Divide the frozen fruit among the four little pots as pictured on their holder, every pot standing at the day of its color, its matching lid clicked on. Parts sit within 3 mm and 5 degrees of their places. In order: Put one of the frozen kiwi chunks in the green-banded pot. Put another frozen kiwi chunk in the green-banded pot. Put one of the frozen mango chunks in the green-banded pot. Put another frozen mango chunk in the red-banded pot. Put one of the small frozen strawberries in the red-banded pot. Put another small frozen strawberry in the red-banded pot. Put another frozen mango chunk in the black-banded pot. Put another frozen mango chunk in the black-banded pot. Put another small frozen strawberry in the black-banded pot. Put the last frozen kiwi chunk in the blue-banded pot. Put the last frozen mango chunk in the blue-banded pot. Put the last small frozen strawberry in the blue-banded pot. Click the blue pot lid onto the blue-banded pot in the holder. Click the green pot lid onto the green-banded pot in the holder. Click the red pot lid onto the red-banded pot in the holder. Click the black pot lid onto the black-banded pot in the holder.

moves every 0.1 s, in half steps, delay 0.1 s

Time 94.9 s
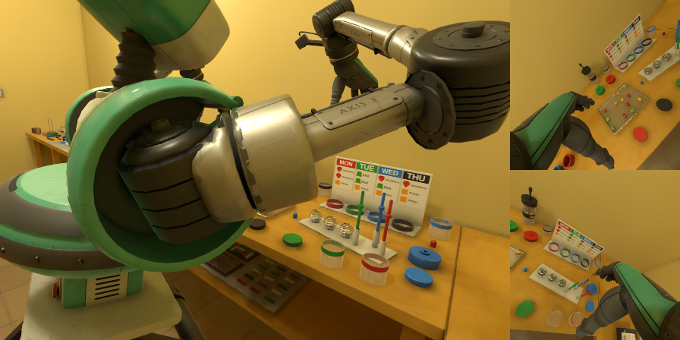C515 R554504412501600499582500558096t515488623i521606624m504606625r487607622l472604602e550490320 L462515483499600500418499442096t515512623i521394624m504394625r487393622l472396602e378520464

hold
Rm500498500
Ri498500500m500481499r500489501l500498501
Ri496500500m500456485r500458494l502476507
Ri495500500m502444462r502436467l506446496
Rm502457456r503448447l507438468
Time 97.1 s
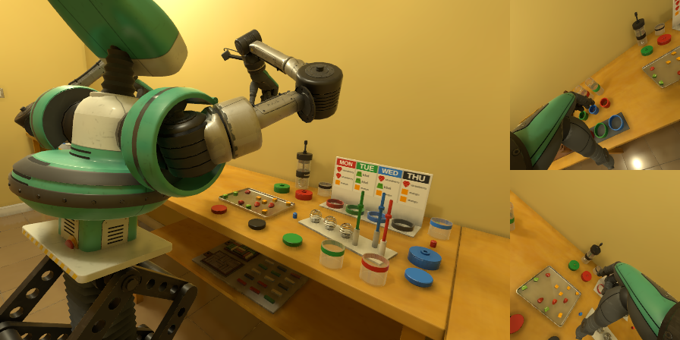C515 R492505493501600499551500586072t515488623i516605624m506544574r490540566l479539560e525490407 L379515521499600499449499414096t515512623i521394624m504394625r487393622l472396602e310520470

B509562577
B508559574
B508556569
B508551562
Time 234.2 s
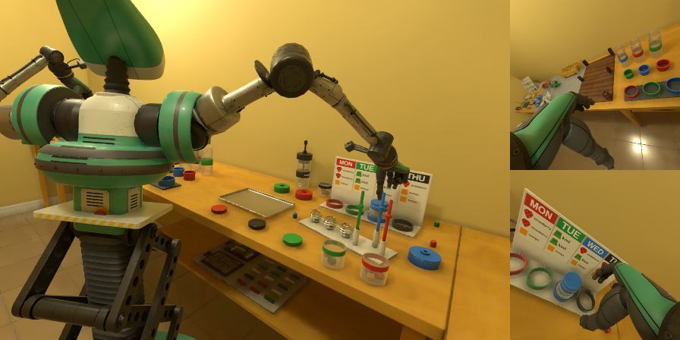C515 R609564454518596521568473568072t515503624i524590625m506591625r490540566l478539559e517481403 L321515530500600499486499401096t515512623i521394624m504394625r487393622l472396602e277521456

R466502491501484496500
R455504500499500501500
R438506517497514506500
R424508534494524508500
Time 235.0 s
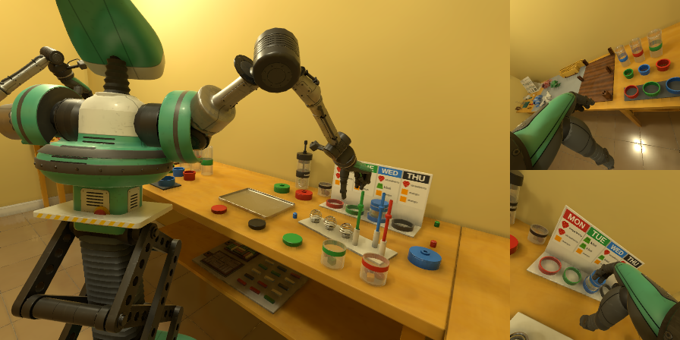C515 R579568464515598514581480555072t515503624i524590625m506591625r490540566l478539559e508478389 L320515530500600499486499401096t515512623i521394624m504394625r487393622l472396602e277521456

R409516548494526511500
R408516549496526510500
R409514548494526508500
R409514548494526508500
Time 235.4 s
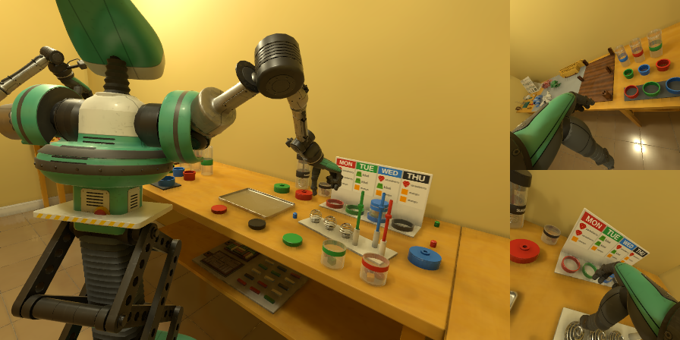C515 R561571473511599509590487540072t515503624i524590625m506591625r490540566l478539559e509480389 L321515530500600499486499401096t515512623i521394624m504394625r487393622l472396602e277521456

R409516548493528510500
R411516547494528511500
R412516545496526510500
R417514544494524508500
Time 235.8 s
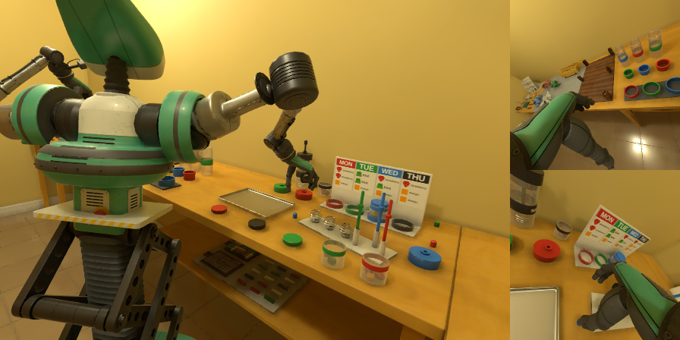C515 R539574485504600503598495519072t515503624i524590625m506591625r490540566l478539559e521489401 L321515530500600499486499401096t515512623i521394624m504394625r487393622l472396602e277521456

R432510537496520507500
R452508525497514506500
R475504511
R492500503499502501500
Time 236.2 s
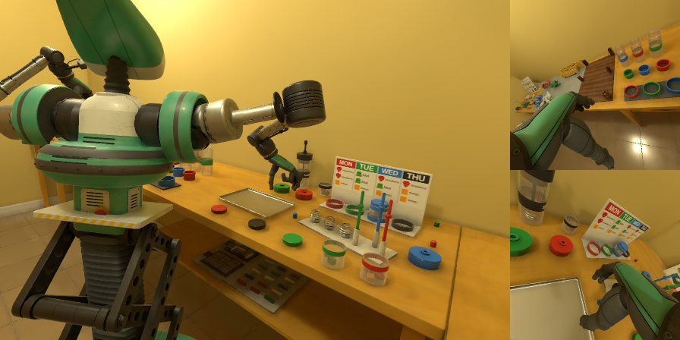C515 R528576490500600500600500508072t515503624i524590625m506591625r490540566l478539559e528499411 L321515530500600499486499401096t515512623i521394624m504394625r487393622l472396602e277521456

hold
hold
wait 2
R503500500
hold
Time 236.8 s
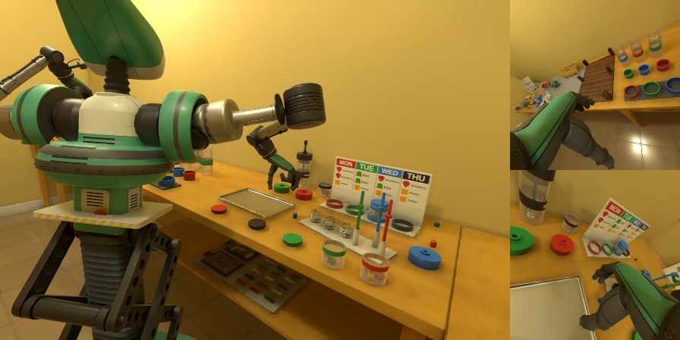C515 R528576490500600500600500508072t515503624i524590625m506591625r490540566l478539559e528499411 L321515530500600499486499401096t515512623i521394624m504394625r487393622l472396602e277521456

hold
hold
R500500500 B501501497
B503503487
B505506473
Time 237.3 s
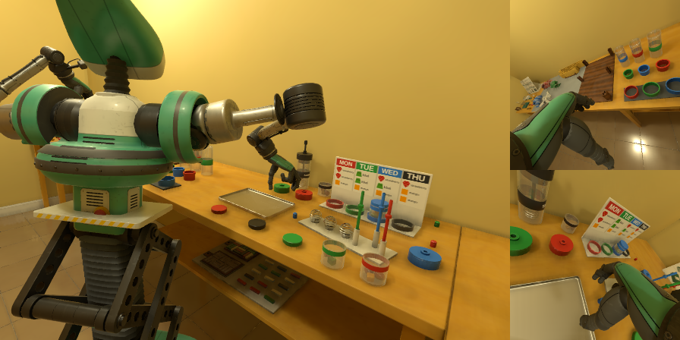C515 R528576489500600500600500507072t515503624i524590625m506591625r490540566l478539559e527499410 L322515532500600499485499401096t515512623i521394624m504394625r487393622l472396602e277521459

B508509459
B511512448
B513514438
B514516431
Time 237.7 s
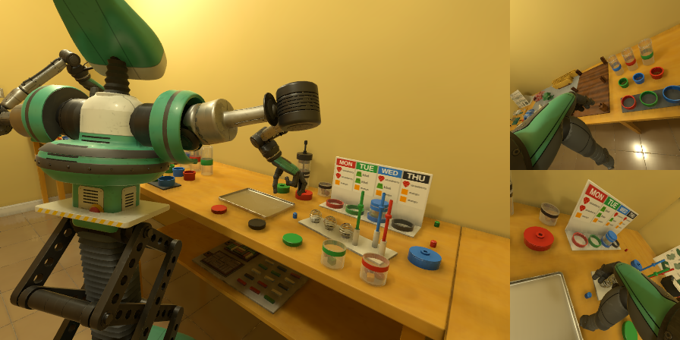C515 R533576474500600500600500492072t515503624i524590625m506591625r490540566l478539559e520499396 L335515548500600499470499405096t515512623i521394624m504394625r487393622l472396602e280521482

B515517427
B516517426
B516516428
B515515433
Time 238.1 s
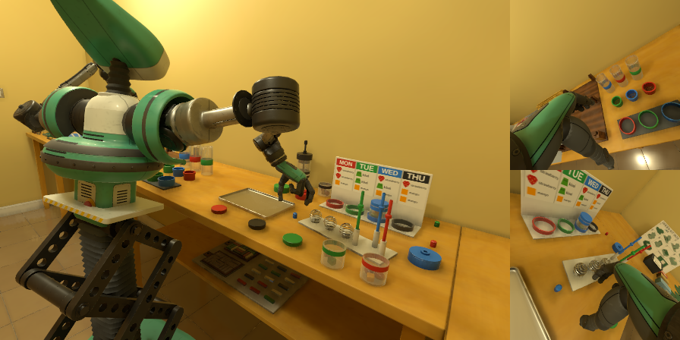C515 R535576453500600500595500470072t515503624i524590625m506591625r490540566l478539559e505499379 L358515568500600499450499413096t515512623i521394624m504394625r487393622l472396602e290521516

B513513440
B510511449
R500500497 B507508461
B505506475
